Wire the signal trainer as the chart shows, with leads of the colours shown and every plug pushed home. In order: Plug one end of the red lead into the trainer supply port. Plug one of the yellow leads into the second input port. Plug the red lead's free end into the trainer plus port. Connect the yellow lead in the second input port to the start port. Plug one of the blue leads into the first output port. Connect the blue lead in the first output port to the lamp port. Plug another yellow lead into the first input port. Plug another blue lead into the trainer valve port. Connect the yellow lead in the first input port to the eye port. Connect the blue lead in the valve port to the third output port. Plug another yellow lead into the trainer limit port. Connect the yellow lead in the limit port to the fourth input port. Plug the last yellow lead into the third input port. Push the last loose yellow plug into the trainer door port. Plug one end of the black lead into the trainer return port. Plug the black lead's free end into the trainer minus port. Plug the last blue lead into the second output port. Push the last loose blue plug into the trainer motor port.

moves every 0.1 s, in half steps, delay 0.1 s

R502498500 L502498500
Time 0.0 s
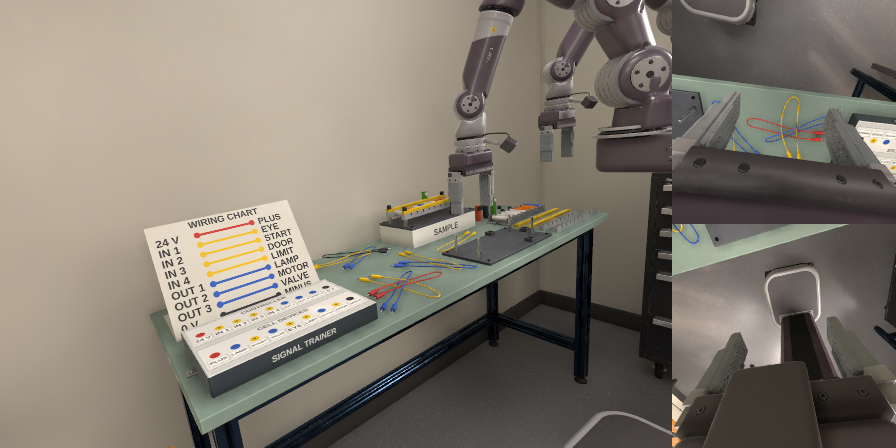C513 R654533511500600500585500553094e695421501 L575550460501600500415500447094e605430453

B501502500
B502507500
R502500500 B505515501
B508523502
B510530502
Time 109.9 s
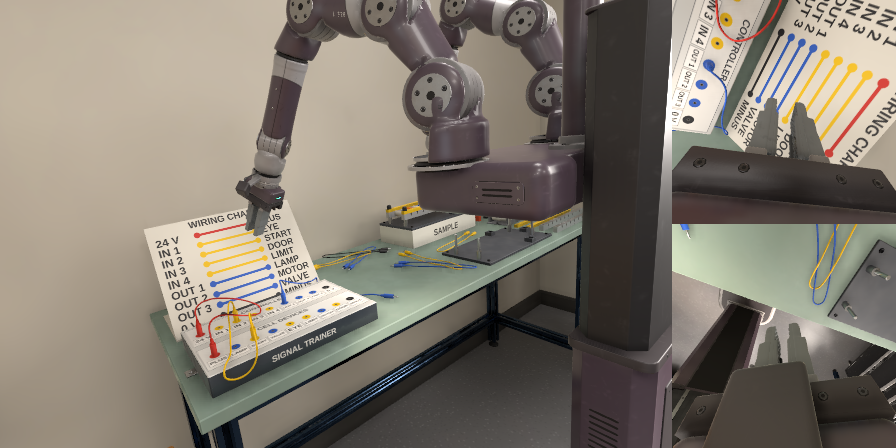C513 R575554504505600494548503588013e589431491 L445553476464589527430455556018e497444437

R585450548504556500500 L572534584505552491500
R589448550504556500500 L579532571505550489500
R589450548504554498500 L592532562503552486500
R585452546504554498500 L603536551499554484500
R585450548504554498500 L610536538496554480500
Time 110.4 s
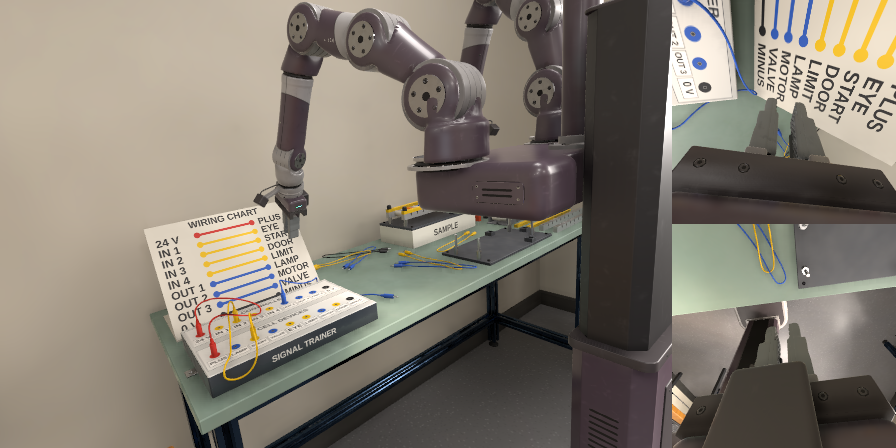C513 R598541517501600495585502553013e609422489 L467562495490591539459460582018e496448449

R589448550506556497500 L613532526494552478500
R591446550506558497500 L613526509490552479500
R589446550504558498500 L612518494486552479500
R585450546504554498500 L610518478482552478500
R576456541504548498500 L609522464480552478500
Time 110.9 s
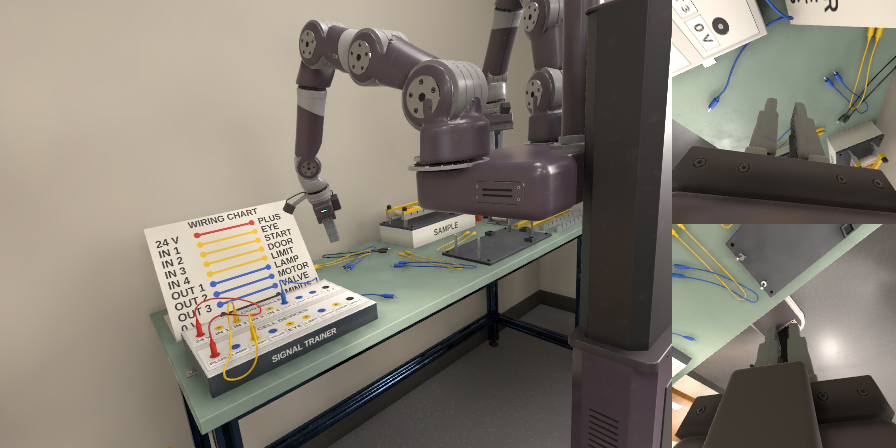C513 R618529529499600499600501508013e620418485 L493569498521594528493473596018e499452456

R559464533502536498500 L602530448474554478500
R540476522502526498500 L591540437472552481500
R521486512 L574554433470548483500
L560564434473542486500
L540568450481530492500
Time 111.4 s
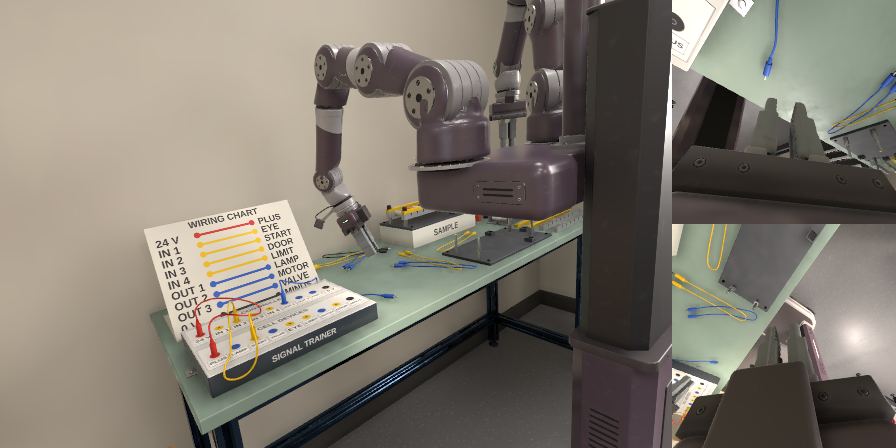C513 R630522536499600500599501484013e625417485 L517580483542590490535494593018e505462466

R500498496500500500500 L521564470489518495500
L509550485
L501534494
L500516498
hold
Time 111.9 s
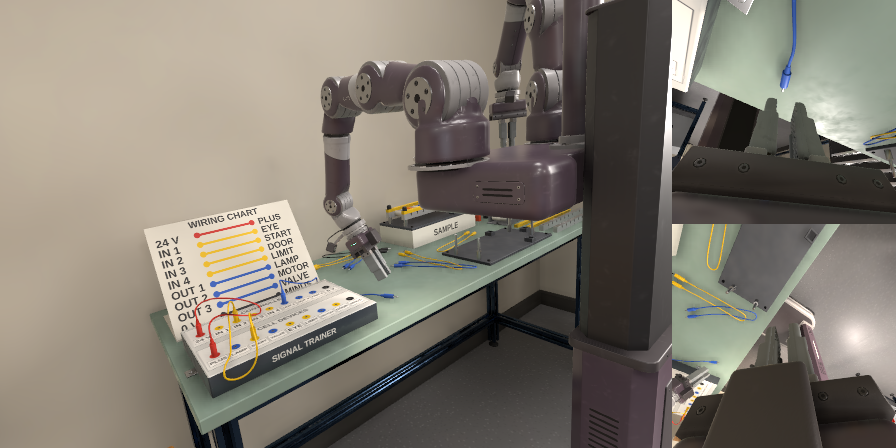C513 R630522536500600500599501484013e625417485 L521594478543587478546500589018e506477471

hold
hold
hold
R498498496
R495498494 L498498496
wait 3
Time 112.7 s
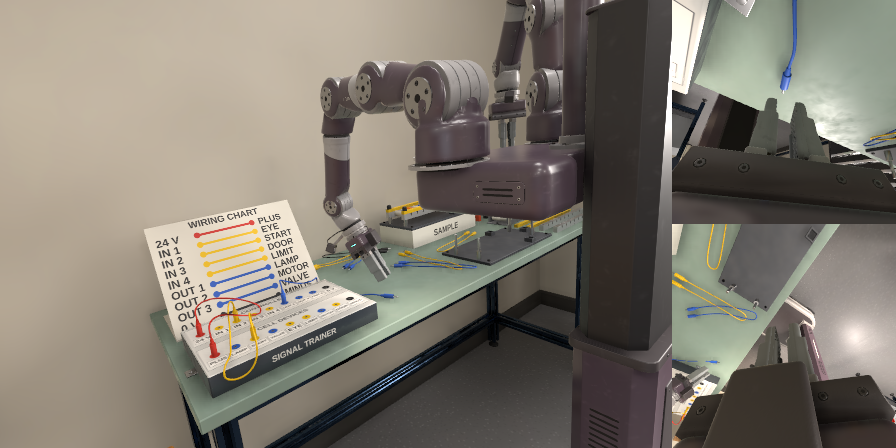C513 R629522536500600500599500484013e624417484 L521594478543588478545500589018e506477471

L502516496
L504532496
R500498498 L506542495
L504544496500500502500
L502536496
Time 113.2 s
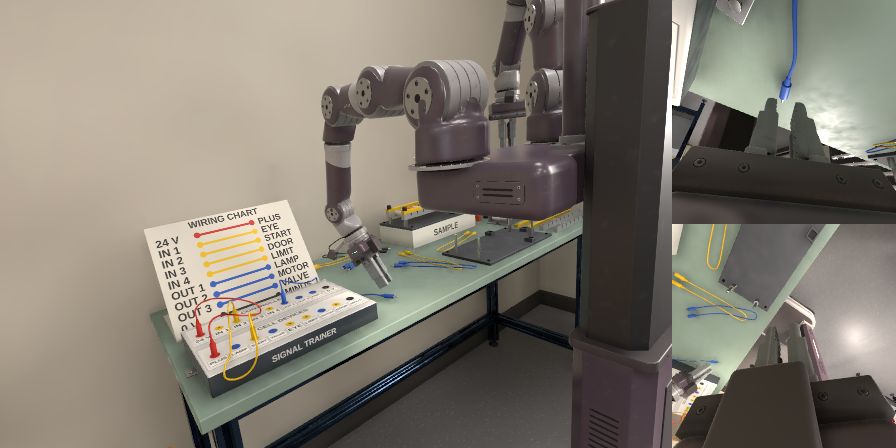C513 R629522536500600500599501484013e624417484 L522600477543587478546500589018e506483472

L502522498
hold
L500502498
hold
hold
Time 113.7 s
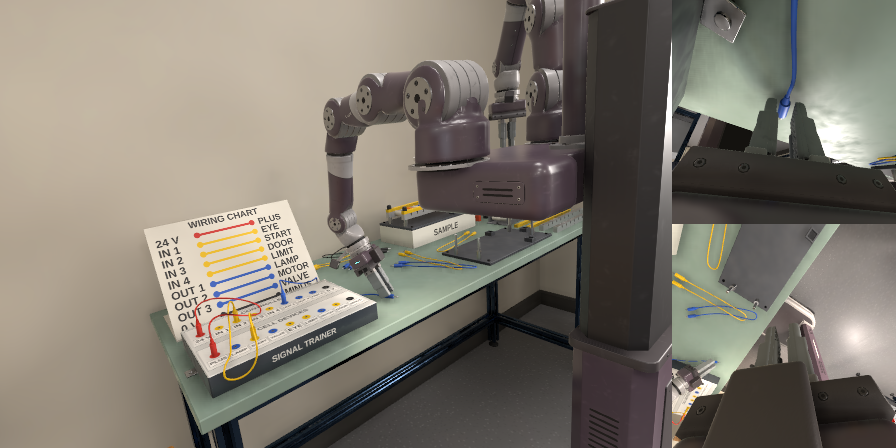C513 R629522536500600500599501484013e624417484 L522606477543588478546500589018e506488472

L500502498
L500504498
L502504498
L500502498500500500482
L500502498
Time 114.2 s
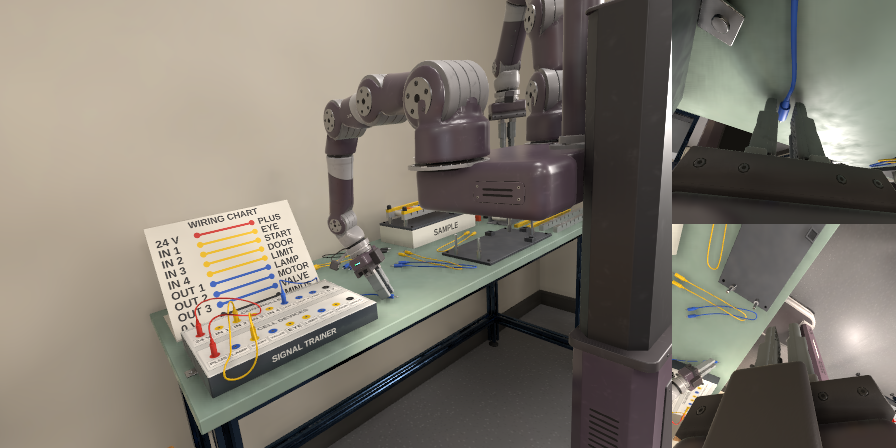C513 R629522536500600500599500484013e624417484 L522607477543588478546500589018e506489472

hold
hold
L502498498
L500486498
L498470498
L498446496
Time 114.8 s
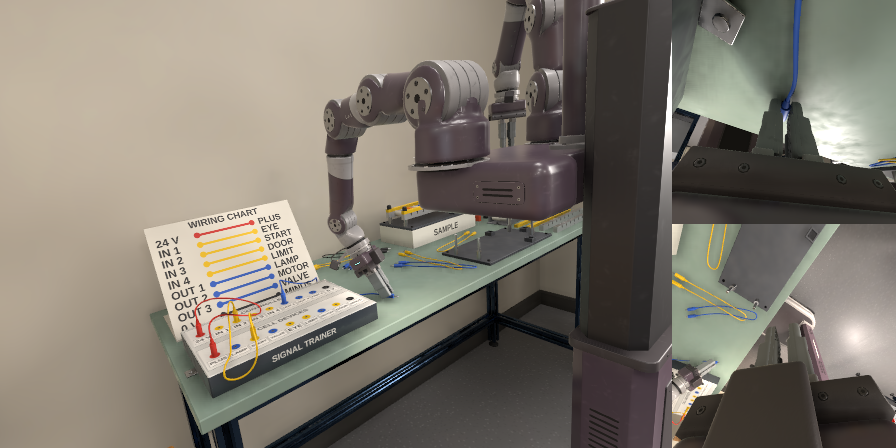C513 R629522536500600500599500484013e624417485 L522605477542588478545500589010e506486472

L493428493502500498500
L486418479507502493500
L477414466511504491500
L465418453517504486500
L457424444525506484500
